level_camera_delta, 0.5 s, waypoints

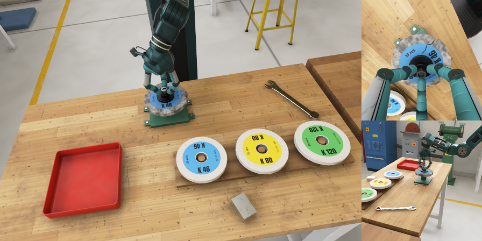R -106 572 609, 0 100 0, 86 -1 51, 24, tips 0 -20 152, 18 10 152, -18 10 152. Base. Camera 697, -7 77 63, 100 9 0

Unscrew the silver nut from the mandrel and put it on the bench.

R500500498500628501494t500503500i497498500m503498500 B500500500
